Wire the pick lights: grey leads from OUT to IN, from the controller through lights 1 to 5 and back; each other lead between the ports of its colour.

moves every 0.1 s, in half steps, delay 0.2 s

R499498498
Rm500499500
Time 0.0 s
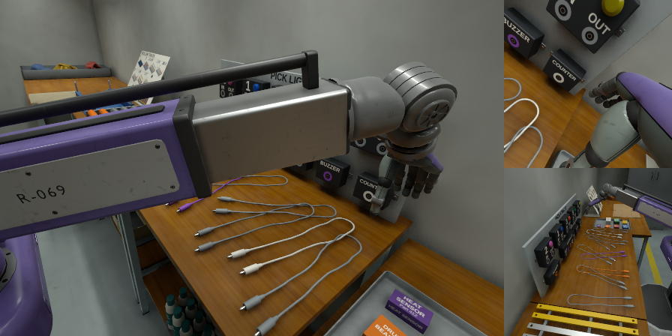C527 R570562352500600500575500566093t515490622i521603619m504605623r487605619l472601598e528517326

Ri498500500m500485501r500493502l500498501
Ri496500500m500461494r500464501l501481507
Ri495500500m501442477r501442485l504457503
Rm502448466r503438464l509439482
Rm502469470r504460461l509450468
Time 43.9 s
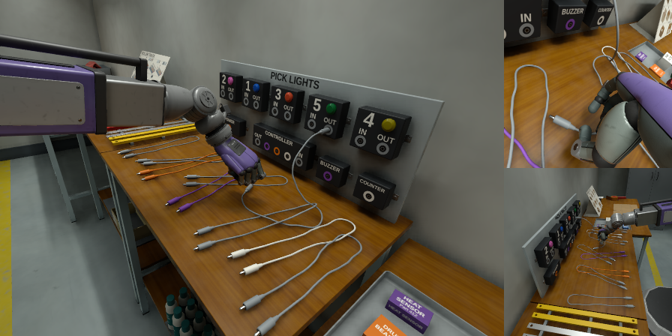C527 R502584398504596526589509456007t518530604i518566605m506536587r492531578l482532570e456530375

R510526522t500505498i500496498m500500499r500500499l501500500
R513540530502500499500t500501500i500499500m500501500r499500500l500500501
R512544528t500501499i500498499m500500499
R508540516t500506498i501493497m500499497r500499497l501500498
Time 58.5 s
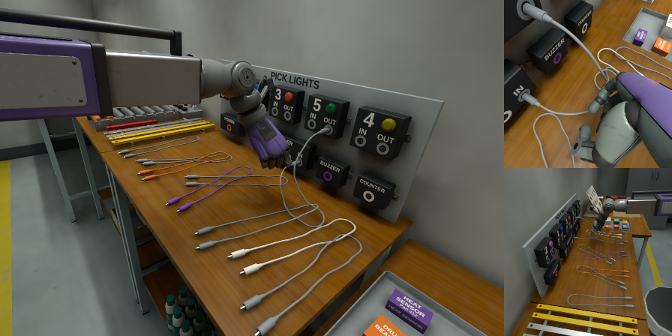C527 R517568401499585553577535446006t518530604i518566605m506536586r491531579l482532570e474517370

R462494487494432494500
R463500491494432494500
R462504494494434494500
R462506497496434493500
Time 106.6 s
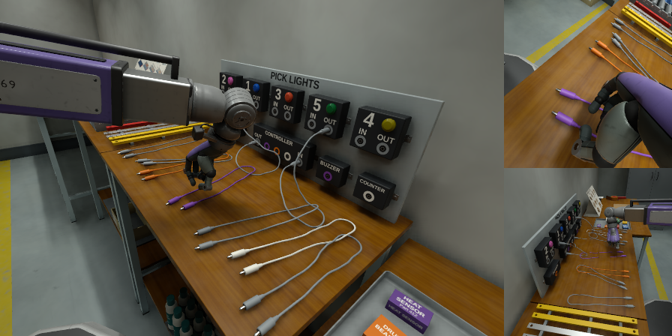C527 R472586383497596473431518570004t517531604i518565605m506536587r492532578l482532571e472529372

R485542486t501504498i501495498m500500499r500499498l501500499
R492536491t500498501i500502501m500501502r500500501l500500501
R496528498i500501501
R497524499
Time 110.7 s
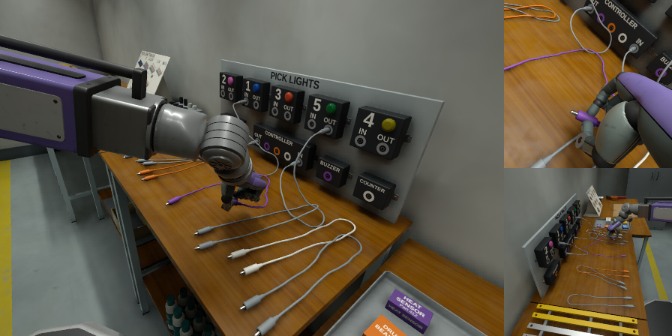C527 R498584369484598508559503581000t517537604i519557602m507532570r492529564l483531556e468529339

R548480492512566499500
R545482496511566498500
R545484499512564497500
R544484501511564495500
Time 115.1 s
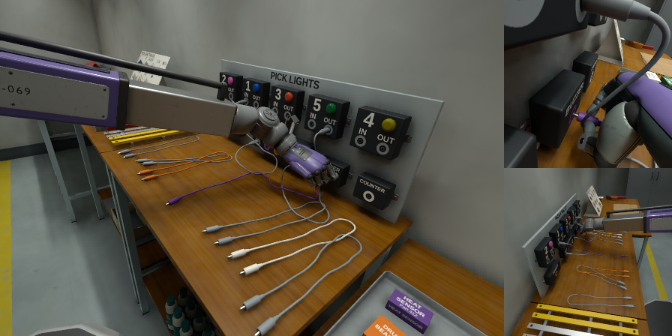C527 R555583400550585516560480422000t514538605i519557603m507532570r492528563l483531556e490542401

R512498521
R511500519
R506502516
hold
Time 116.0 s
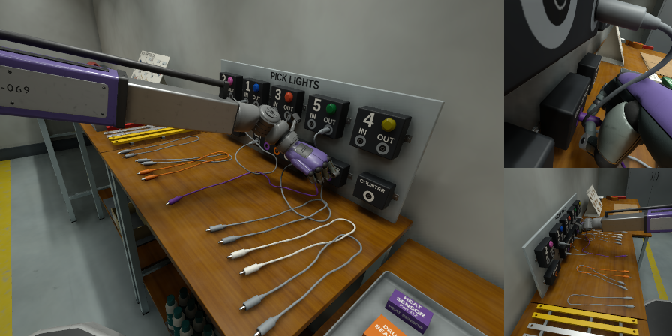C527 R556583402550585516559480422000t514538604i519558603m507533570r492528563l483531556e490542402

R496498498
hold
hold
R498498501
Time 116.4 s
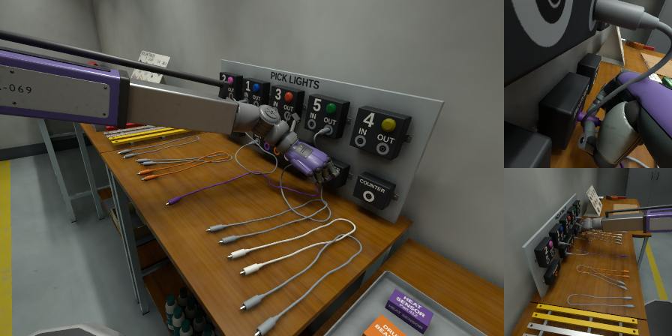C527 R556583402549585516560480423000t515538605i519557603m507533570r492528563l483531556e490542402

R501498504t507526478i506477480l500500501
Rt505520486i504483487m500500503r500500503l500501504
Rt503506495i501496497m500501510r500500506l500500505
Rt502494500i499507501m499503514r500502511l500500511
Rt502491501i499508502m499503512l500501511
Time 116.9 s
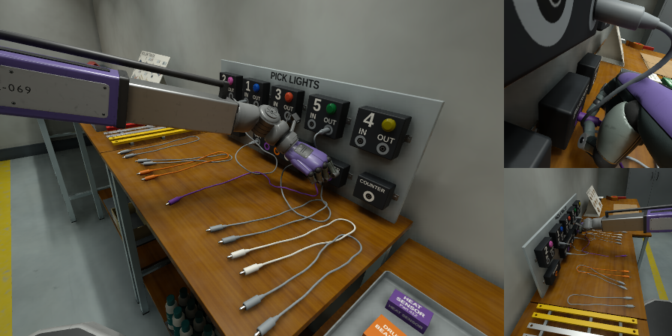C527 R556583402549586516560480422000t515538605i519558603m507532571r492528565l482531557e490542402

Rt502490502i499508502r500502506
Rt501495500m500501503r500501503l500502505
Rt501498499i500501500m500501503r499501503
Rm500501502
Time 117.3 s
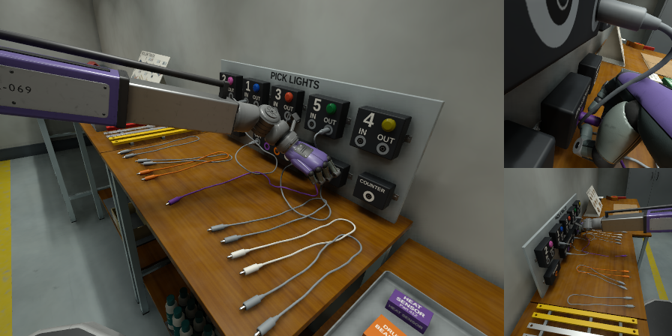C527 R556583403550585516560480423006t517529605i518566605m506535584r492531576l482532568e490542403

Rt500501499i500499500
R498498497t500501500
R485492488
R470484477
R448472463
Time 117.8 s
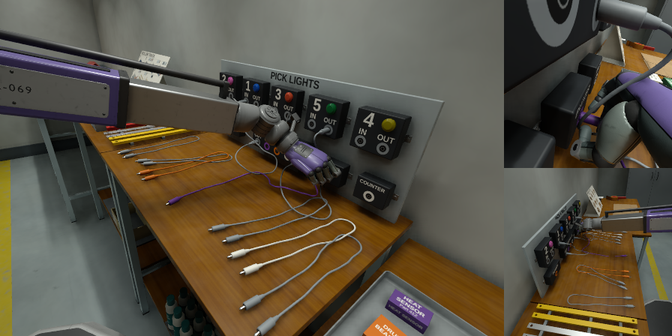C527 R556583402550585516560480423007t518530604i518566605m506536587r491531579l482532570e490542402

R432462449
R417450438500498500500
R409442433500494500500
R423448439499474506500
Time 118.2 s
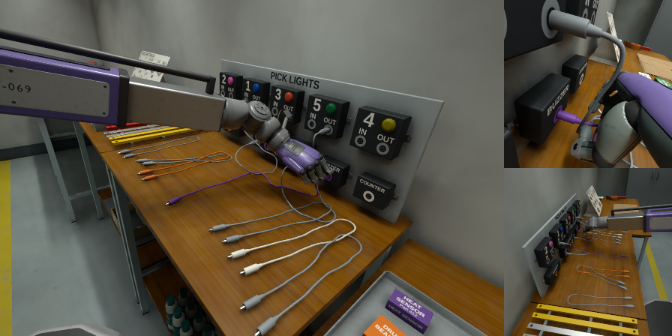C527 R546577395550585516560480423006t518530604i518566605m506536587r491531579l482532570e478536393

R445462450497454514500
R460476459495440518500
R463484467494436516500
R462492472493436514500
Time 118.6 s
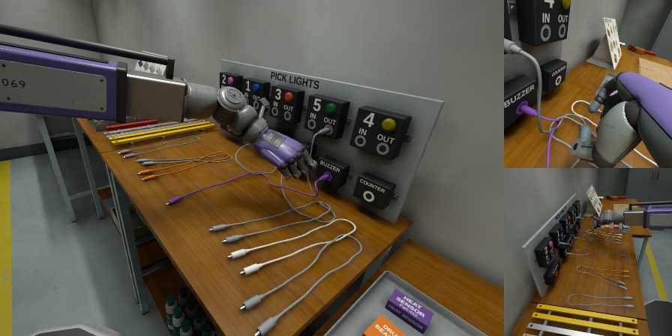C527 R532569384541588524576483437006t518530604i518566605m506536587r491531579l482532570e465526375

R461494478492436513500
R458500485489436512500
R457506490490434509500
R458510495488434508500
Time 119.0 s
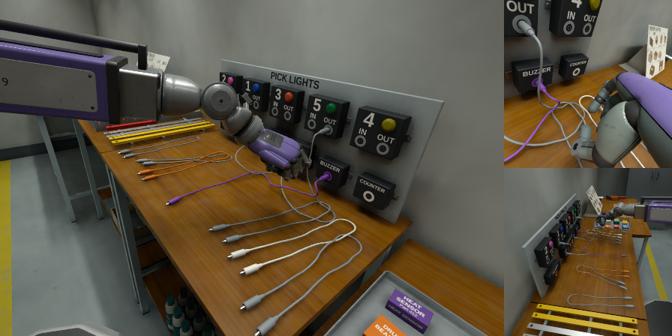C527 R524567380520592532596488474006t518530604i518566605m506536587r491531579l482532570e462522360

R457512497488434508500
R457516500487434506500
R458520502487434506500
R456522503486432505500
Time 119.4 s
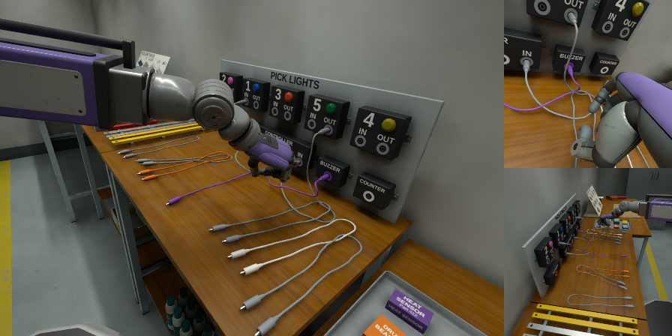C527 R515569378502596529598493518006t518530604i518566605m506536587r491531579l482532570e463522351

R457524505488434503500
R456524506487434502500
R454526507488432501500
R454526507487432499500
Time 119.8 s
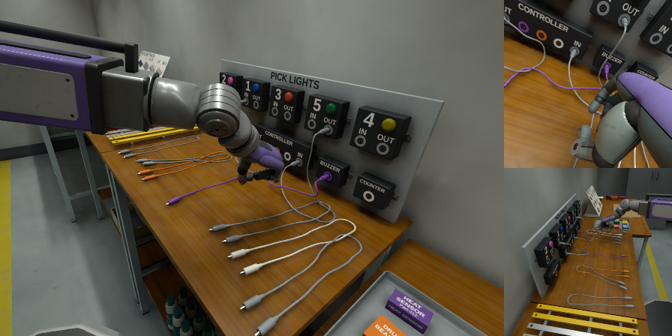C527 R507574379490598519582497558006t518530604i518566605m506536587r491531579l482532570e466523348

R455528509489434498500
R453526510489434498500
R453526510491434497500
R452524511491434497500
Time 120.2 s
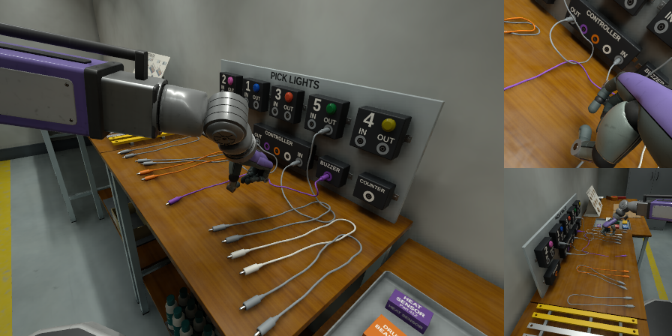C527 R498579379487599506549501587006t518530604i518566605m506536587r491531579l482532570e469526349

R452522511491432497500
R453518512492432498500
R451516514493432500500
R451512516492434503500
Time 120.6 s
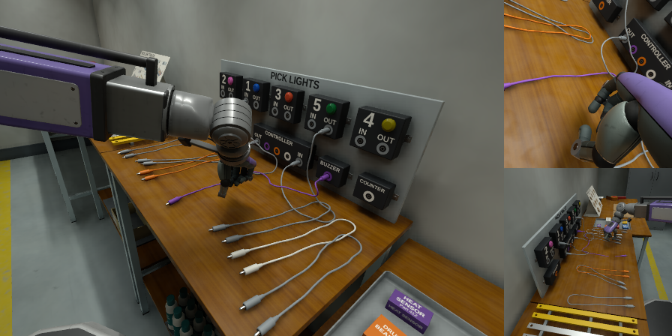C527 R489583381491599495507506600006t518530604i518566605m506536587r491531579l482532570e471528353

R447506519491434504500
R447498521489434505500
R446492524487436509500
R446488524485440510500
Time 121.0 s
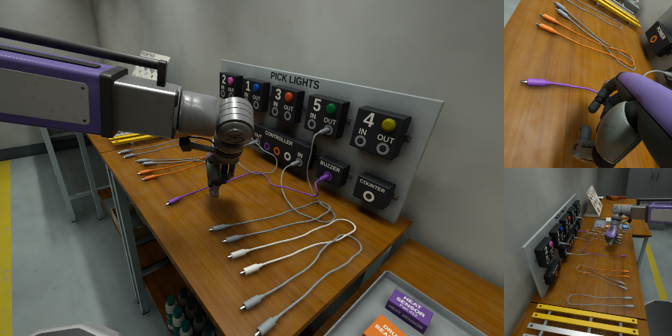C527 R480585384495599487465511593006t518530604i518566605m506536587r491531579l482532570e471528363

R450488522486444507500
R455490519489452505500
R458494514491462504500
R461502510494478502500
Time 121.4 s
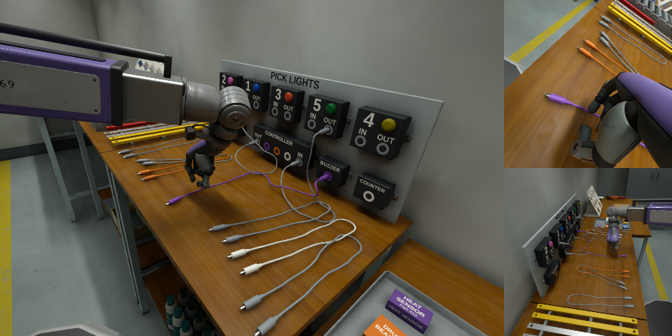C527 R470583388498597477431516571006t518530604i518566605m506536587r491531579l482532570e468527376

R464506507
R476506504500498500500
hold
hold
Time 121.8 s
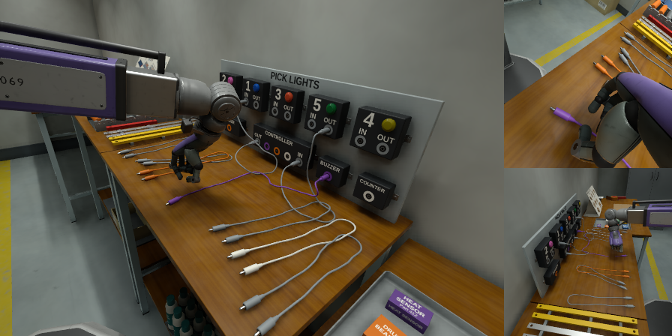C527 R463583390501596473422518560006t518530604i518566605m506536587r491531579l482532570e463527380

hold
R492512488t500503500i500497500
R484526477500502500500t500504498i500495498m500500499r500499498l501500500
R481540472t500501500i500499500m500500501r500500499l500500501
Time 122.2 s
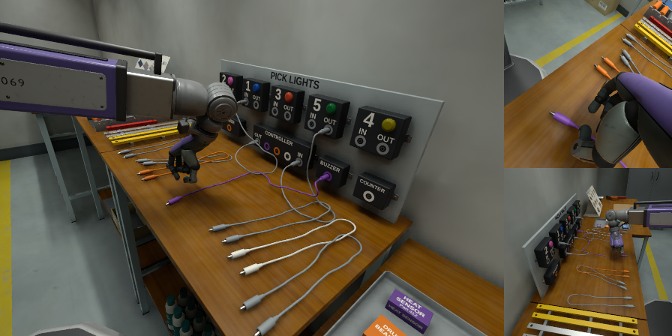C527 R462584390501596473422517560006t518530604i518565605m506536587r491531579l482532570e462528380

R482544473498502501500t500501499i500498499m500500501
R488542482t500506498i501493497m500499497r500499496l501500498
R493536490t500499500i500499500m500500499r500500499l501500501
R497530495t500499501i500502501m500501500
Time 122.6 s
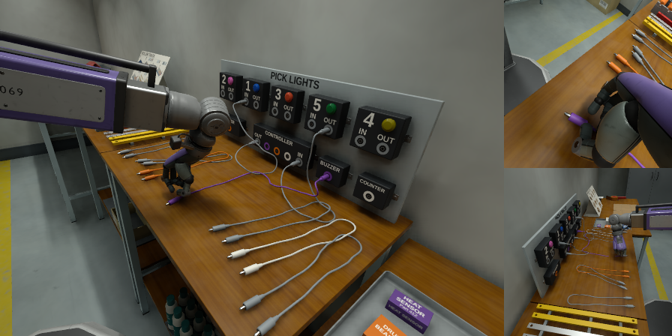C527 R459592385500596473423517561000t518534603i519561604m506536587r491531578l482532570e460535376

R499524498m500501502r500500501
R499514498
hold
Rt500501500i499501502
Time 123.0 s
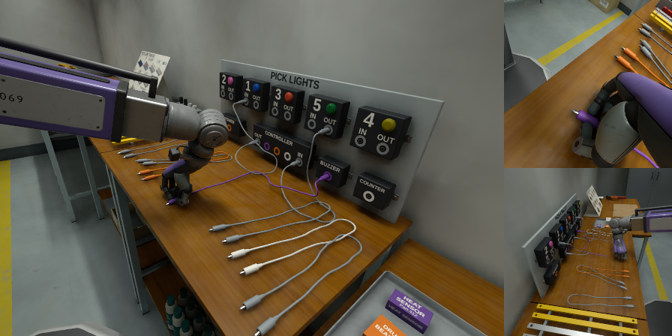C527 R458597385500596473423517561001t518533604i519560602m506537587r491531579l482532570e459538375

Rt500505500i500498502
hold
R502504499t499500500i500502503
Rt501510495i501494498m500499498r500499497l501500498
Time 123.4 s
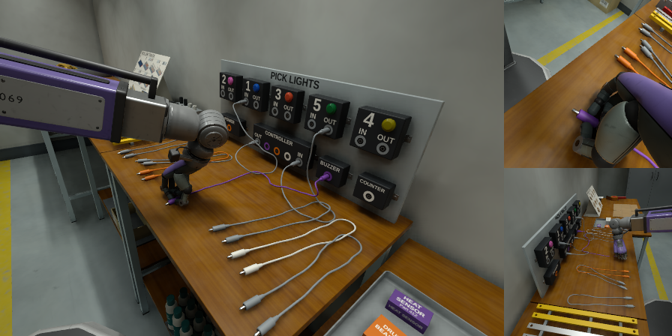C527 R458597385500596473423517561000t518534604i519558602m506537587r491531579l482532571e459538375

Rt502520487i503485490m500498496r500499496l501499497
Rt504527481i505479484m500498496l502499496
Rt504525482m500498496r500499496l502499496
Rt504526482i505479484m500498496r500499496l502500496
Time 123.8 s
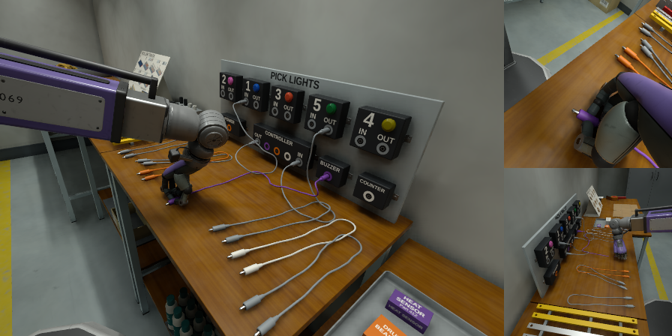C527 R458597385500596473423517561000t518537603i520557601m506535584r491530576l482531568e459538375

Rm500498496r500499496l501499496
Rm500499496r500499496l501499496
Rm500499496r500499496l501499496
Rt504525481i505479483m500499496r500499496
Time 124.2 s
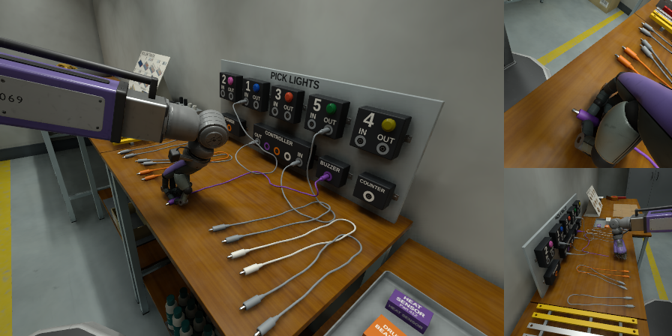C527 R458597385500596473423517561000t518537603i519557602m506533579r491529572l484530562e459538375

Rm500499496r500499496
Rm500499496r500499496l500501499
hold
R500494500m500500497r500500496l500501499
R502478499
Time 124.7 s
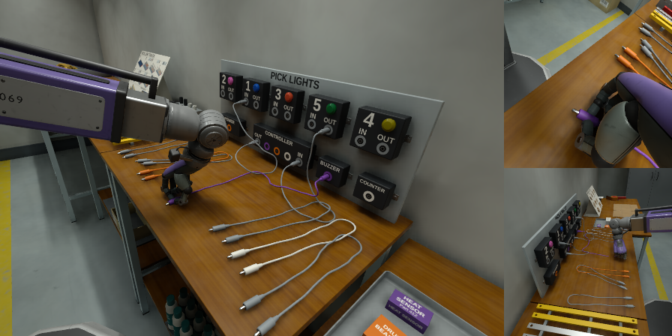C527 R458597385500596473423517561000t518537603i519557602m507532574r492528568l484530559e459538375

R503466501502510499500
R507464503501526497500t503522483i504482487m500500497r500500497l500501499
R514474510502542496500t503519486i503485490m500500497r500500496l500500498
R522486514503552493500t502514490i502489493r500500496l500500498
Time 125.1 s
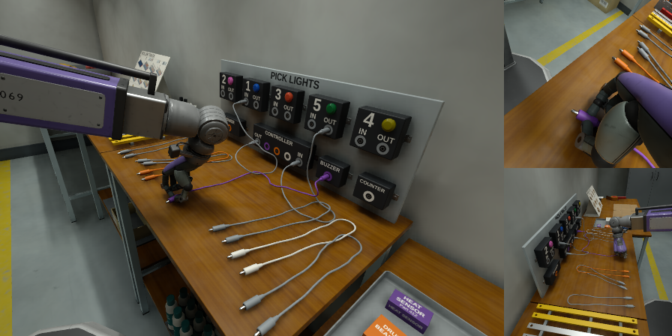C527 R459593385499596473425517564000t518537605i520557602m507532572r492528566l483531557e459534374

R528494520503560491500t502512491i502490494
R533500524502566489500t502515489i502488492r500501498l501500501
R534500525502566492500t503518487i503485490m500500501r500501499
R533498528498566494500t503520485i504483488l501500502
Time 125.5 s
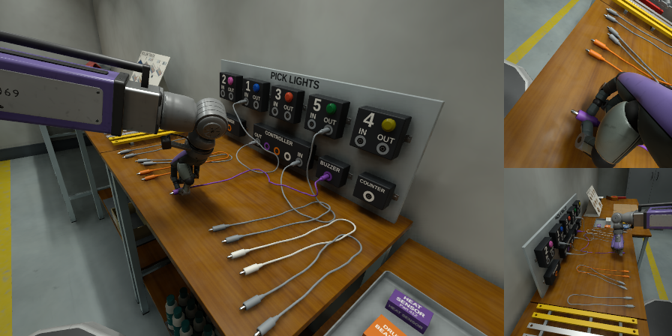C527 R463590388495597475453519586000t518537605i519557602m507532569r492528563l483531555e458532370

R533492528496566498500t504523482i504481485
R533490531496566501500t504525480i505480483
R532486529497566502500t504526479i505479482
R529484529497564502500
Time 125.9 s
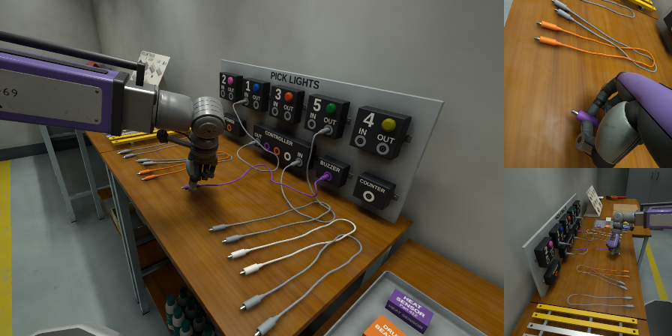C527 R469590394486596478495522597000t518537604i519557602m507532570r492529564l483531555e458531370

R528482527496566505500
R528480527497566507500
R528478527500566507500
R525476526500564507500
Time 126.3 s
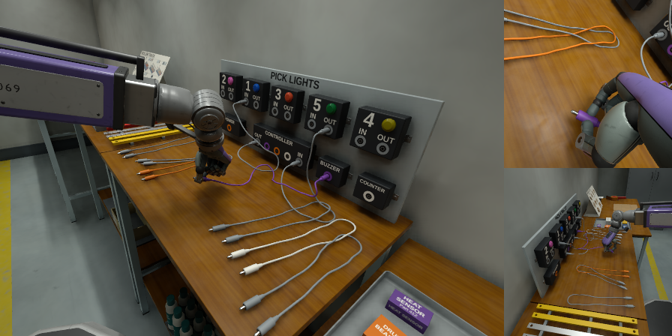C527 R474587400474595483536525590000t517537604i520557602m507532570r492529564l483531555e457528373

R524476525503564508500
R521474524503564508500
R521474524504566509500
R520472525506566508500
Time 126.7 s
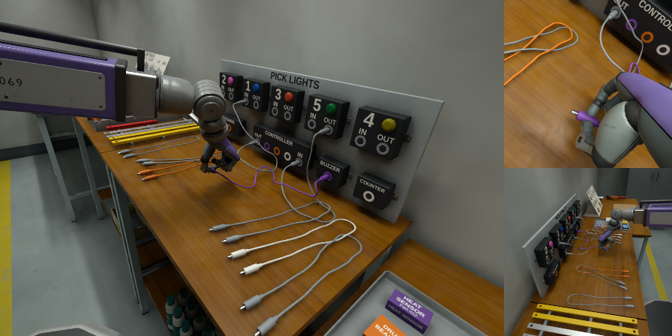C527 R479582405465594497569528566000t517537604i520557602m507532570r492529564l483531555e457524376

R521474524504566507500
R520472525506566506500
R520472525506566506500
R517472525508566504500
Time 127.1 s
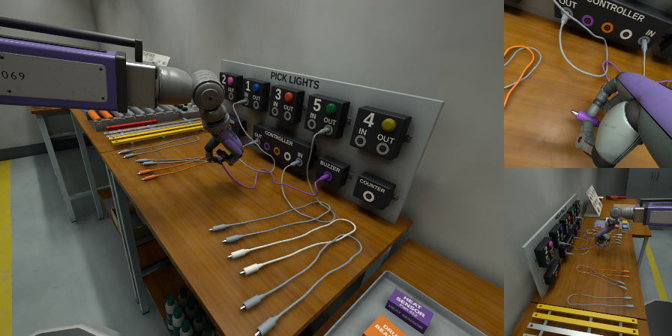C527 R483577411462591516589531532000t517537604i520557602m507532570r492529564l483531555e455521381

R517474525509564503500
R518472527511566502500
R519472528511566502500
R516472528510566501500
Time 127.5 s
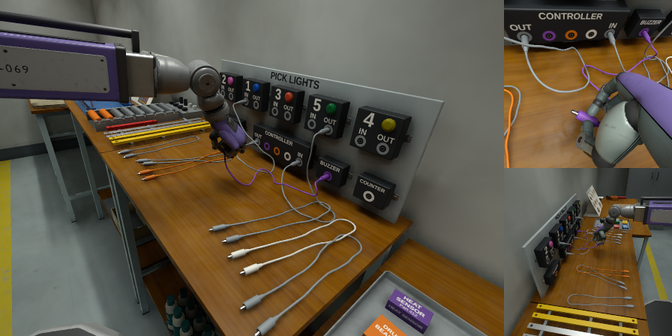C527 R487572417471589536594533493000t517537604i520557602m507532570r492529564l483531555e452517386

R515472529512564499500
R515472529512566497500
R518474531512566497500
R522478536509566496500
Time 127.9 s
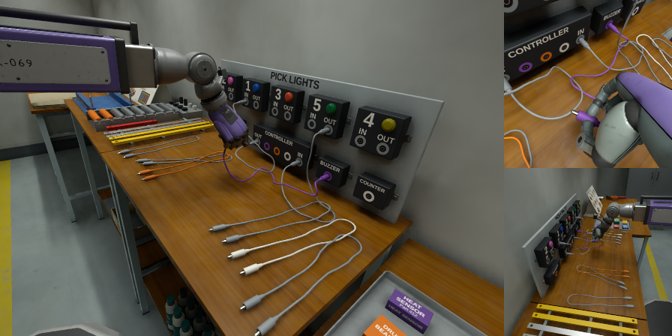C527 R491567423490585551583536456000t517537604i520557602m507532570r492529564l483531555e449514394

R542486551508552497500
R566498573505532497500
R579520584
R570550576
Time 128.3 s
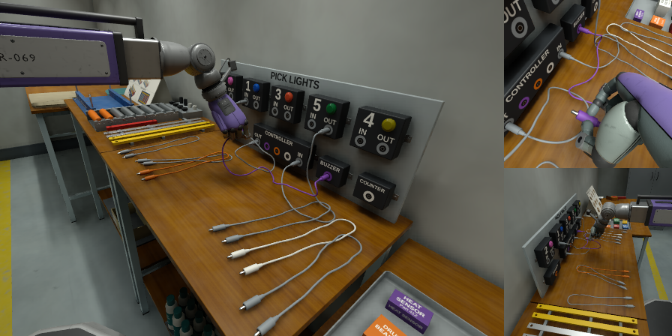C527 R498563432513582555561537430000t517537604i520557602m507532570r492529564l483531555e454513409

R547574552
R522582526
R504572507
R499556498
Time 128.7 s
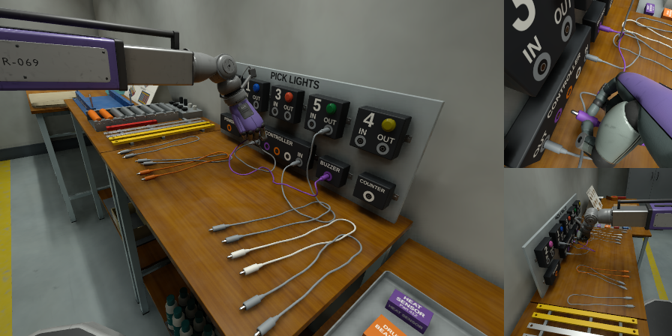C527 R510573445515582555559537429000t517537604i520557602m507532570r492529564l483531555e464523420

R498534497
R498516497t504524481i504481485
Rt503520486i503484489m500500499r500500498l500500499
Rt502516489i502487492r500500497
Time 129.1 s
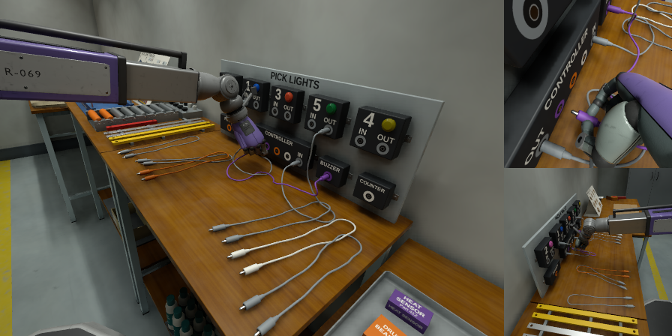C527 R510583446515582555559537429000t517537604i520557602m507532570r492529564l483531555e464530420

Rt502514491i502489494r500500498
Rl500500502
hold
hold
